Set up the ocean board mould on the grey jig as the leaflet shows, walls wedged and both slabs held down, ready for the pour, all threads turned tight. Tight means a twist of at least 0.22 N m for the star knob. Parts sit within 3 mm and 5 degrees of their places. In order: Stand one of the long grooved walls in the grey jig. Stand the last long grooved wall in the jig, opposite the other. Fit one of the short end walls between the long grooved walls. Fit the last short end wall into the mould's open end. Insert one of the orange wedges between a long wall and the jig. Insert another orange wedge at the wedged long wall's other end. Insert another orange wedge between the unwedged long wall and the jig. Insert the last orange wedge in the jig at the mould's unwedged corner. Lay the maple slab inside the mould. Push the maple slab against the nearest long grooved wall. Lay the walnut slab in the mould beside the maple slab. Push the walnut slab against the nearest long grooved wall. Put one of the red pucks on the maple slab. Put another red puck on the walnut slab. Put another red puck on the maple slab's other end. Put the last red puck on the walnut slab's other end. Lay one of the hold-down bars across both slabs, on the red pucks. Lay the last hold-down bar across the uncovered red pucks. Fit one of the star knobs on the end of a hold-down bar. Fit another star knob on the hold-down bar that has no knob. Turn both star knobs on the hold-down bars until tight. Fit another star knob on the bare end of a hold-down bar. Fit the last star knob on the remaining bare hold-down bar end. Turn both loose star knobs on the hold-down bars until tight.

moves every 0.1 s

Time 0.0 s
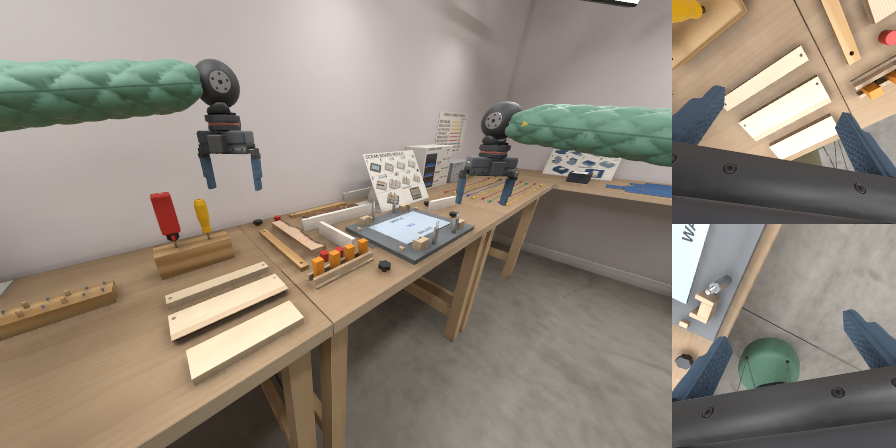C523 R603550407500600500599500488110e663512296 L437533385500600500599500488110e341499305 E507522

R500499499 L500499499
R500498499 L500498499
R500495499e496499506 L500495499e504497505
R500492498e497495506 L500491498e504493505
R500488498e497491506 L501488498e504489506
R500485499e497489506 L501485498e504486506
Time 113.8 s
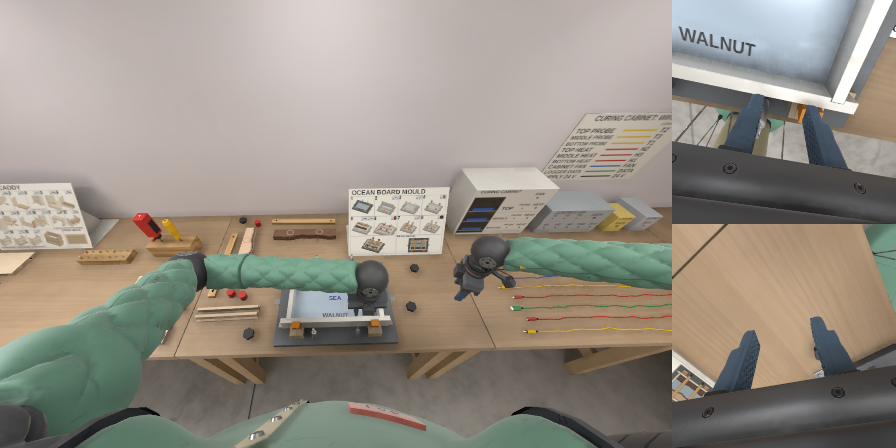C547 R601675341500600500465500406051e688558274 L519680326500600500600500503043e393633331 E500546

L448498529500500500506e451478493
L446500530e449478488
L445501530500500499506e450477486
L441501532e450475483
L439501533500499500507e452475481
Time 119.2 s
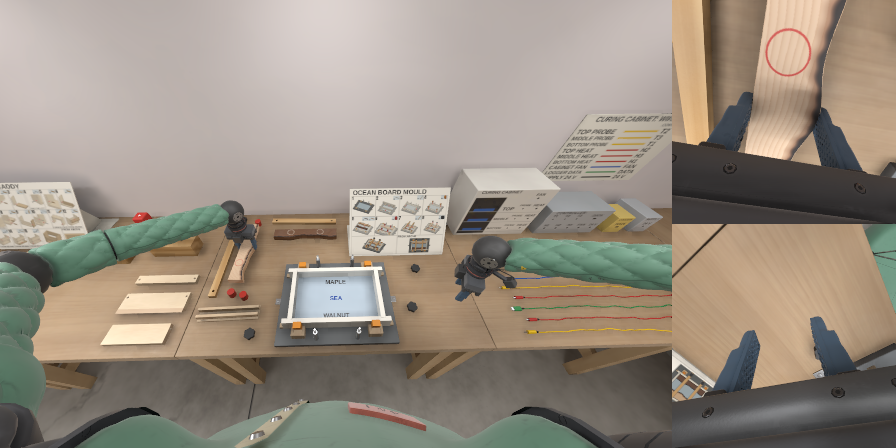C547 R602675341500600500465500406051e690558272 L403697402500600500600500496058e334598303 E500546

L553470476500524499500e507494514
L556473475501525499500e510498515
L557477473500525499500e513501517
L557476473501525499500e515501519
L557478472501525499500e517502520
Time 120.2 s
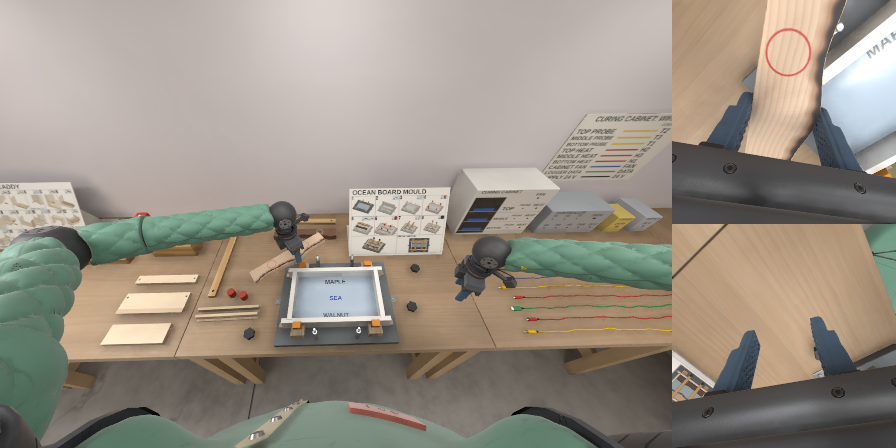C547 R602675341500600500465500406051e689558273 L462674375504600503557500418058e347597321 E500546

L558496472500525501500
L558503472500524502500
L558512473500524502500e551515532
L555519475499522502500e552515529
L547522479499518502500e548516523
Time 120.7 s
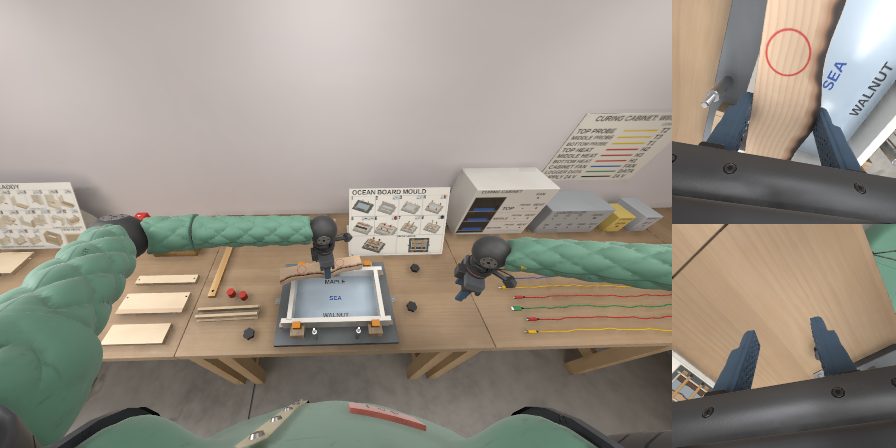C547 R601675341500600500465500406051e689558273 L493679361501600501516501401058e370604336 E500546

L535520484499514501500e539514516
L519512491
L505503496500502500500
L498498499
hold
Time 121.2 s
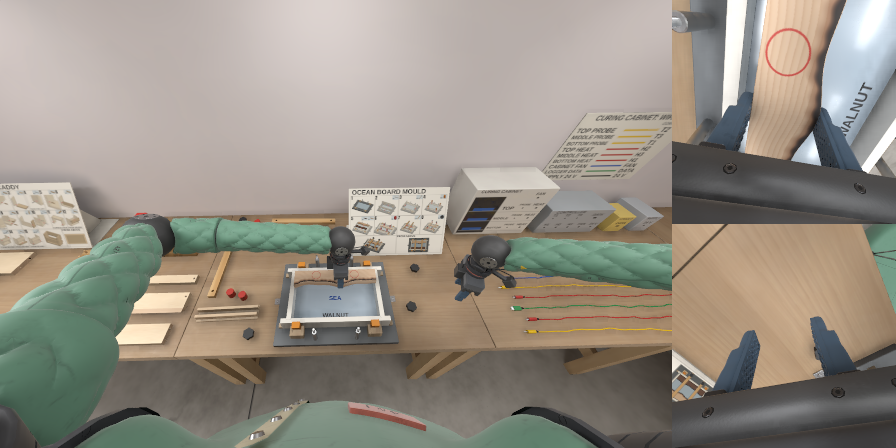C547 R601675341500600500465500406051e688558273 L502685357500600500504500400058e379607340 E500546

hold
hold
L500500499
L500503499
L499505499
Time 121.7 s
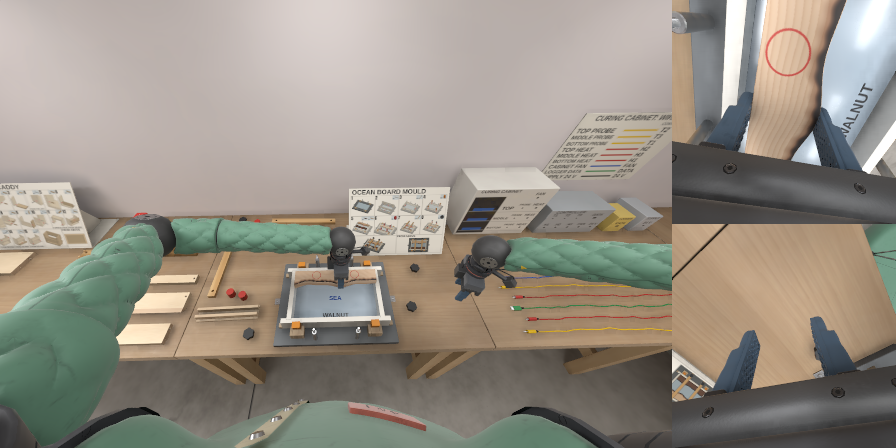C547 R601675341500600500465500406051e689558273 L502685358500600500504500400058e379608340 E500546

L499506499
L499506499
L499506499
L499503499
hold
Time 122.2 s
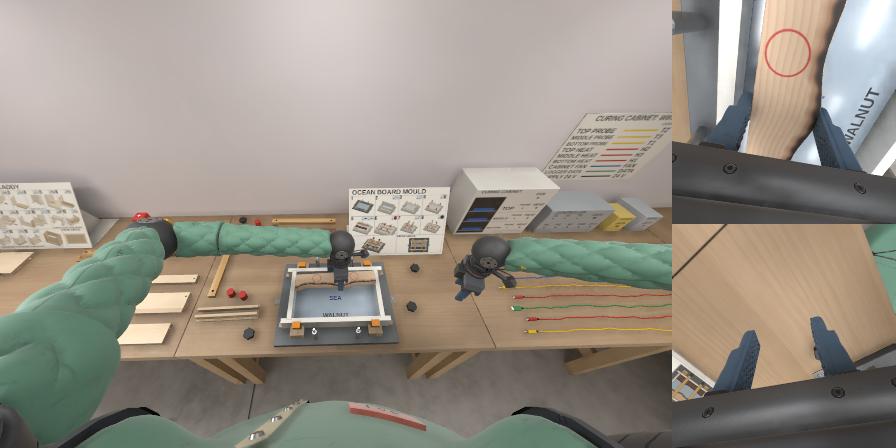C547 R601675341500600500465500406051e689558273 L502690358500600500504500400058e380610339 E500546

hold
L500498499500500502500
L501498499500500504500
hold
L501498499
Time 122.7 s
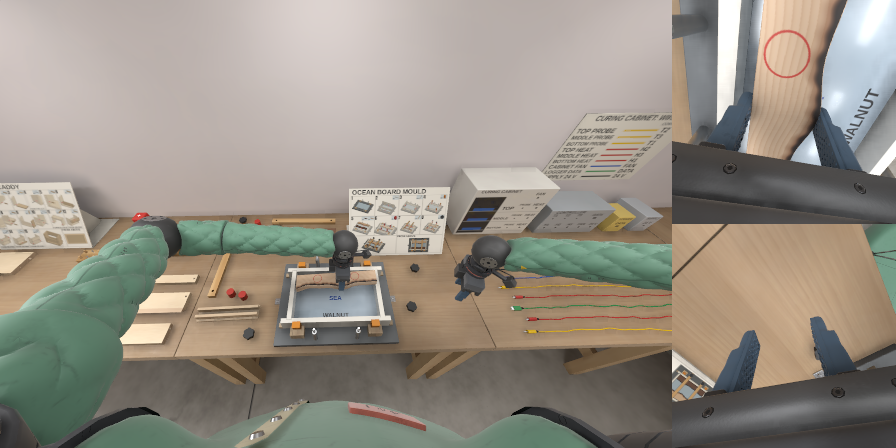C547 R601675341500600500465500406051e689558273 L503689358497600500503500400058e382609340 E500546

L499498499500500501500
L498498499501500502500
L497498499
L497498499500500502500
L496498499
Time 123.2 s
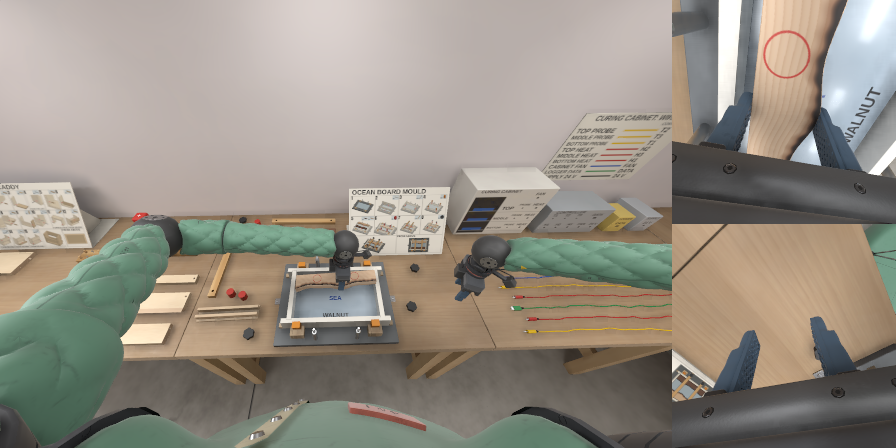C547 R601675341500600500465500406051e689558273 L503689358495600500503500400058e382609341 E500546

hold
L497499499500500501500
L498498499
hold
hold
L500498498
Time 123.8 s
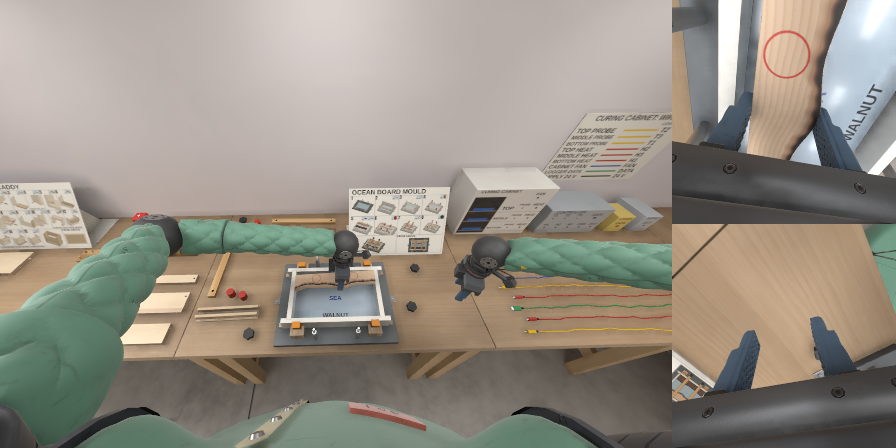C547 R601675341500600500465500406051e688558273 L502689358494600500503500400058e382609341 E500546

L501498498
L501498499
hold
hold
L499489499
L499481499
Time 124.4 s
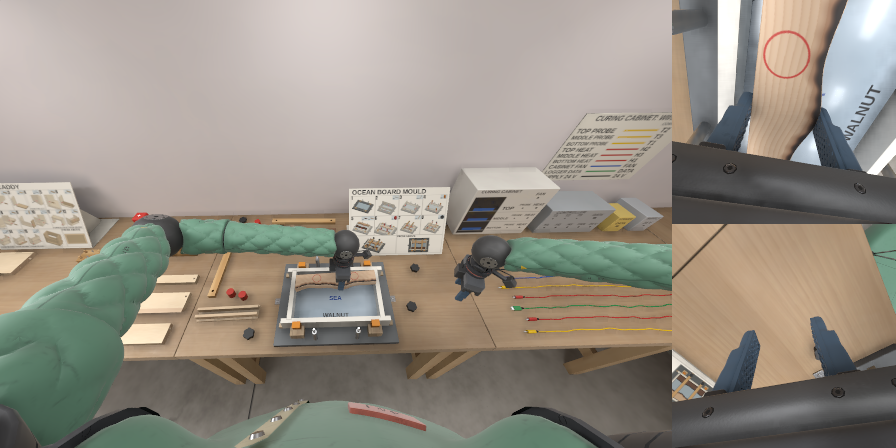C547 R601675341500600500465500406051e689558273 L502688358494600500503500400058e383608341 E500546

L499483499
hold
hold
hold
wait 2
L498498499
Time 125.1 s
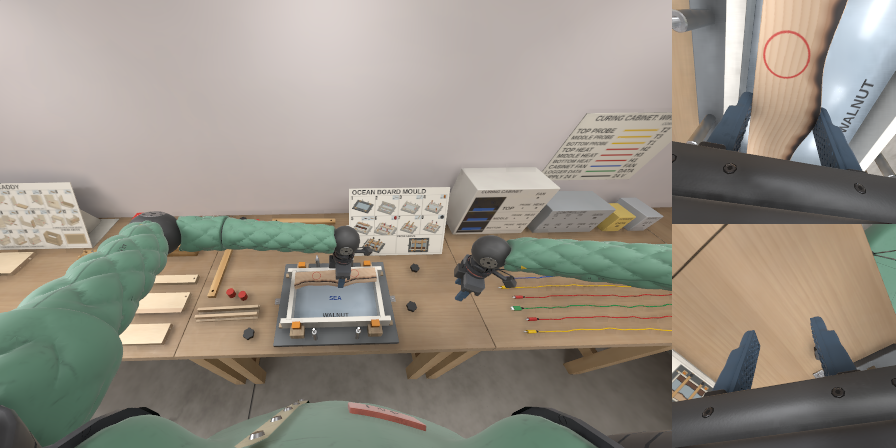C547 R601675341500600500465500406051e689558273 L502684358494600500503500400058e382607342 E500546

hold
hold
hold
L492497499500500506500
L486497499500500510500
L490497499500500508500
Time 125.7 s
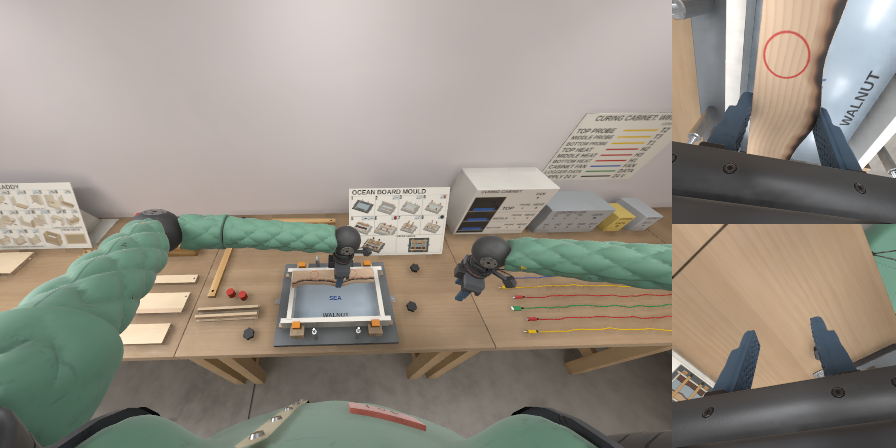C547 R601675341500600500465500406051e689558273 L499684358487599500503500400058e383606343 E500546

hold
hold
hold
L498501499
L498504499
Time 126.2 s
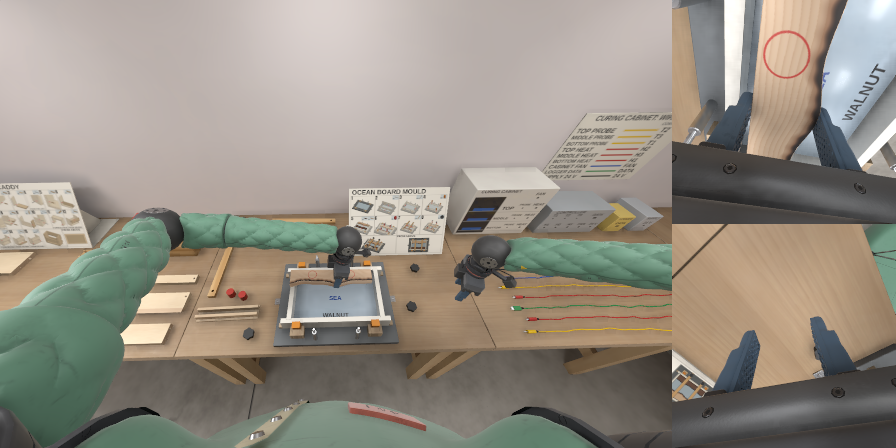C547 R601675341500600500465500406051e688558273 L498684358484599499503500400058e384605344 E500546

L499505499
L500506499
L500507499
L499506499
L498503499
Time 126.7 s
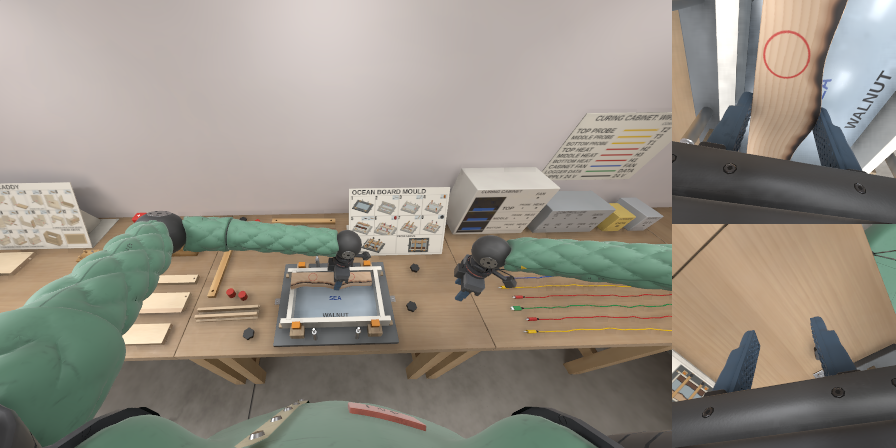C547 R601675341500600500465500406051e688558273 L498689357484599499503500400058e385607343 E500546

hold
hold
hold
L500507499e506501502
L500516499
L499521499
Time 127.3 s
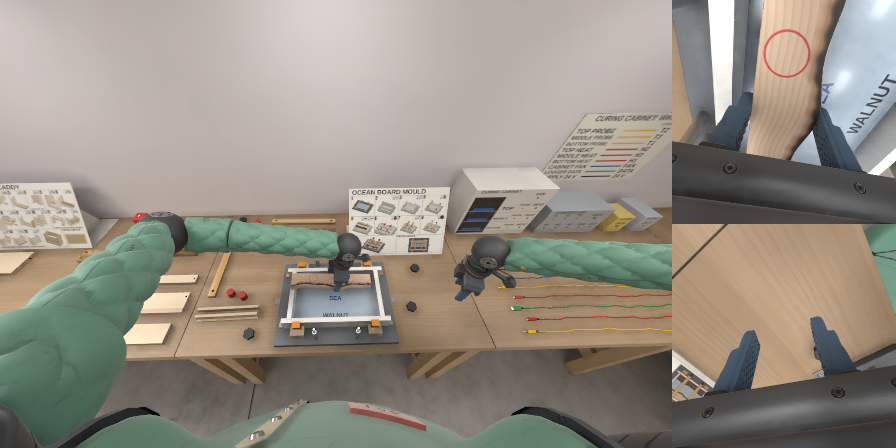C547 R601675341500600500465500406051e689558273 L498692358484599499503500400058e386608343 E500546

L499519499
L498515498
hold
hold
hold
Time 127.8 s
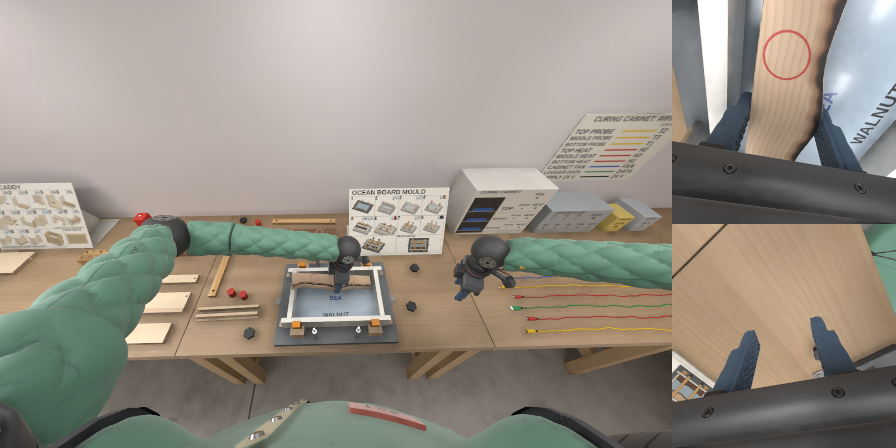C546 R601675342500600500465500406051e688558275 L499696359485599500503500400058e386610343 E500546

L498505498
L498500498
L500497498
L502495498
L505495498500501500500
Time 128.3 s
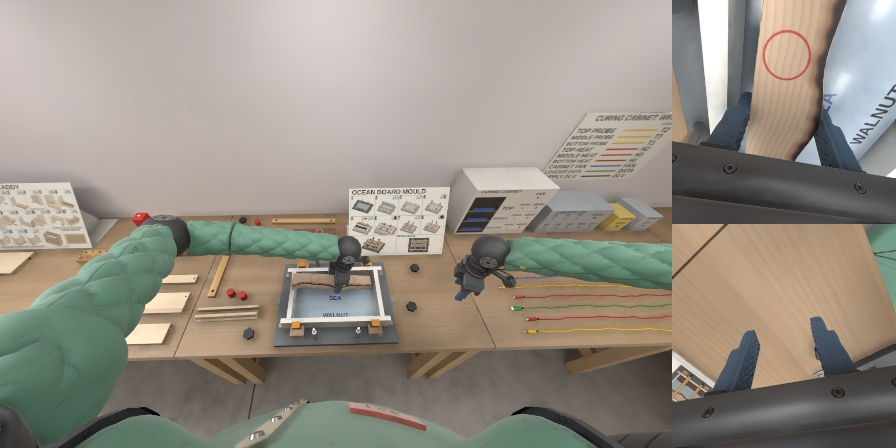C547 R601675341500600500465500406051e688558273 L499696358484599499503500400058e386610342 E500546

L507495498
L507497498
L505497499
hold
hold
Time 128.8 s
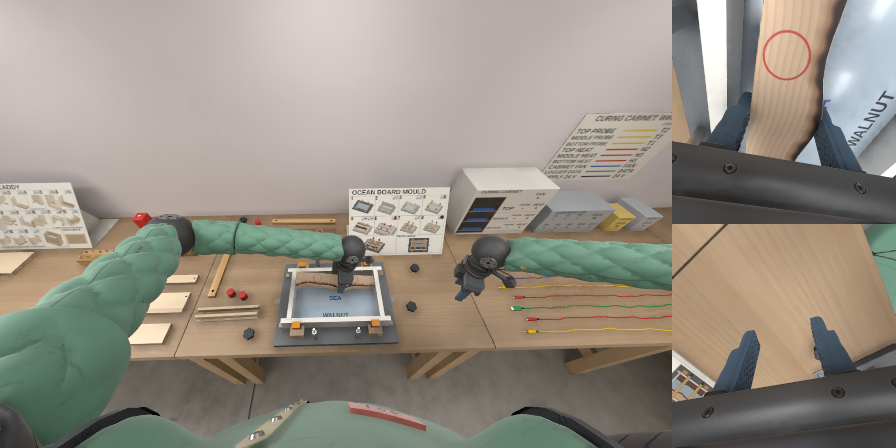C547 R601675341500600500465500406051e688558273 L502695358484599499502500400058e389611343 E500546

L501498499
hold
hold
L500500499500500498500
L500503499500500497500
L500504499501500496500
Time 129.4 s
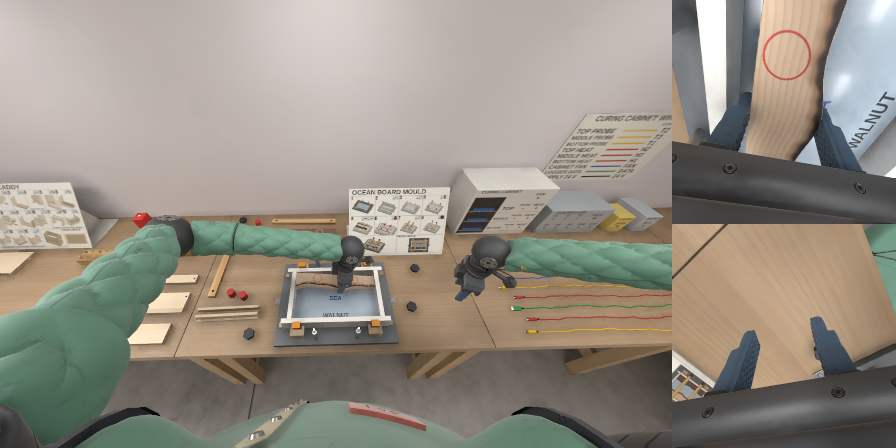C547 R601675341500600500465500406051e689558273 L502696358486599499502499400058e388611342 E500546

L500504499501500495500
L500505499500500494500
L500506499500500494500
L500506499501500494500
L500505499501500495500
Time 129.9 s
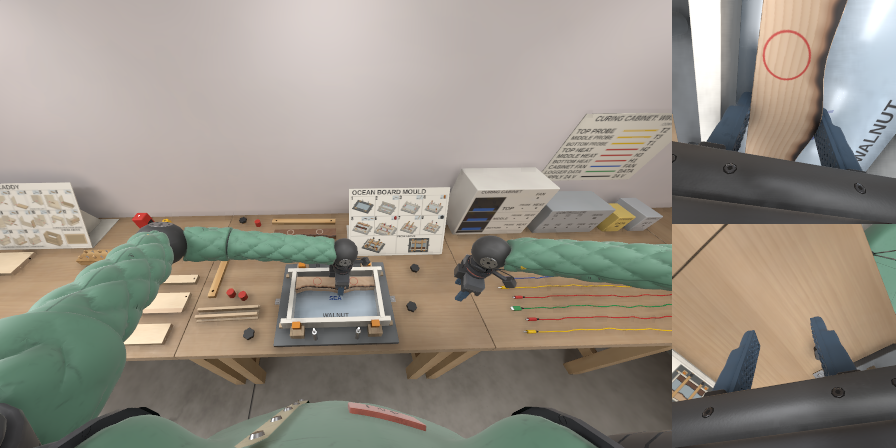C547 R601675341500600500465500406051e689558273 L502699358495600500502500400058e383614339 E500546

L499503499500500497500
hold
hold
hold
L498499499500500500510
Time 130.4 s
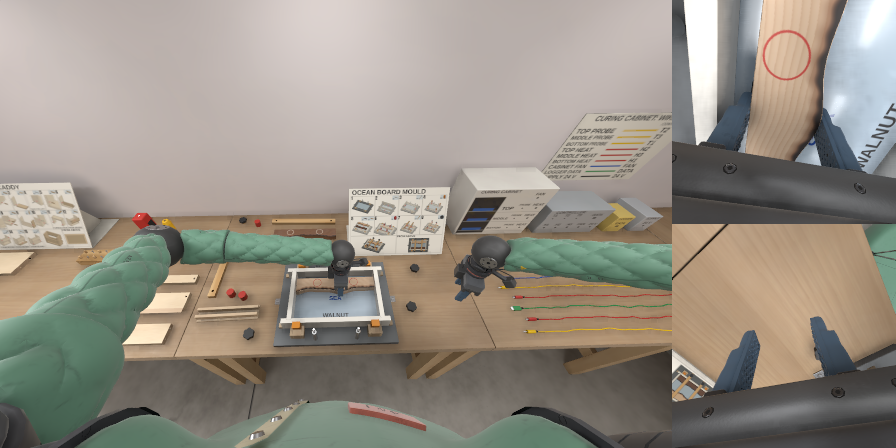C547 R601675341500600500465500406051e688558273 L502701358499600500502500400058e382615337 E500546

L498499499500500500508
hold
hold
hold
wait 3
L499487499
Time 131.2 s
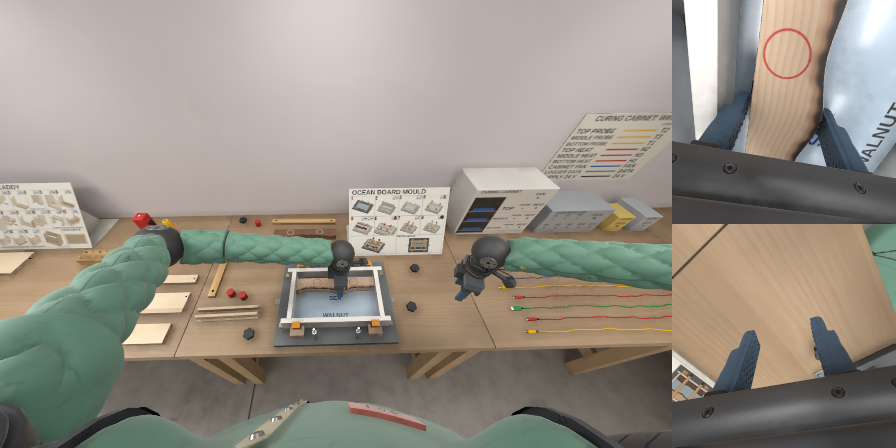C547 R601675341500600500465500406051e688558273 L502701358499600500502500400066e382615337 E500546

L499475499500499499500e500489506
L500470499e499486507
L499474499
L499483499
L499493500500499500518
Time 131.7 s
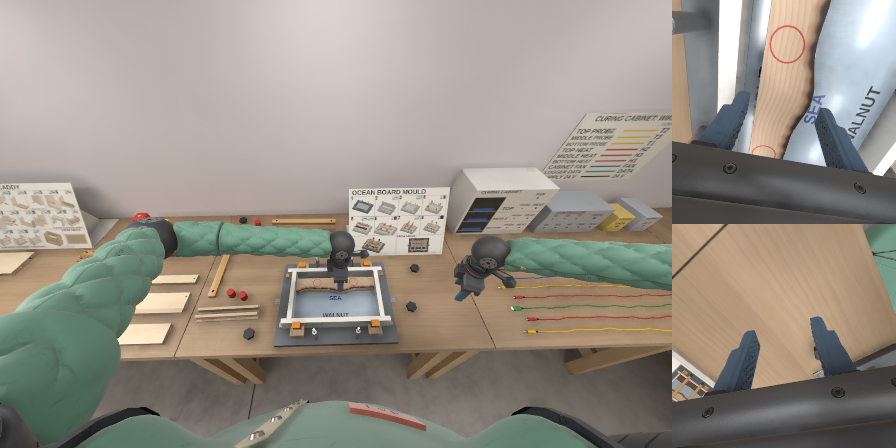C547 R601675341500600500465500406051e688558273 L502690358500600500503500400066e380609339 E500546

L500498503
L499499507500500500537
L499499510
L499499509
L499498505
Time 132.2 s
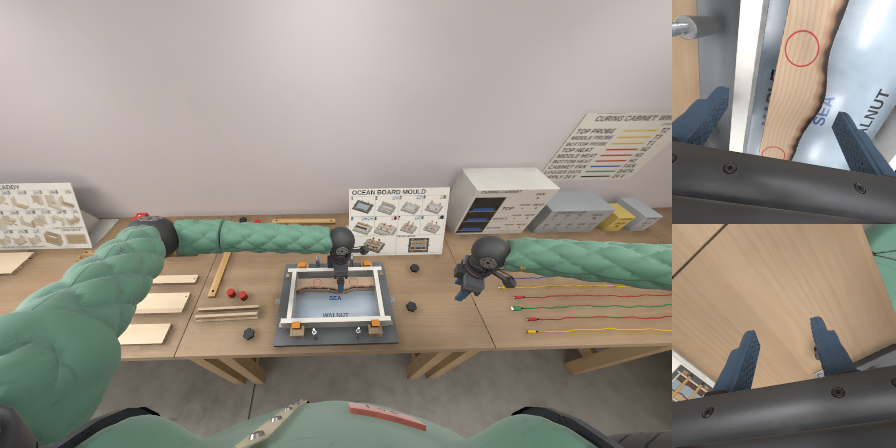C547 R601675341500600500465500406051e688558273 L502689362500600500503500400103e380609340 E500546

L499498501
hold
L499502499
L499516499
L499528500
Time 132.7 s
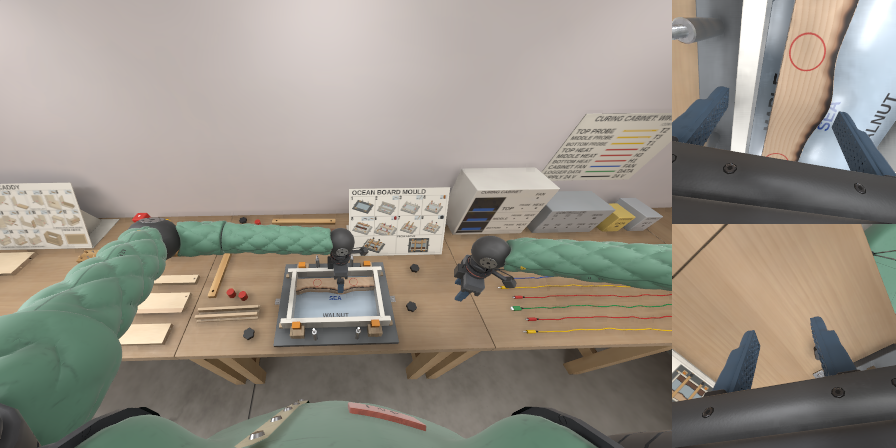C547 R601675341500600500465500406051e688558273 L502694362500600500503500400103e381610340 E500546

L499524505
L499512510
L498502513
L498500513
L498499508
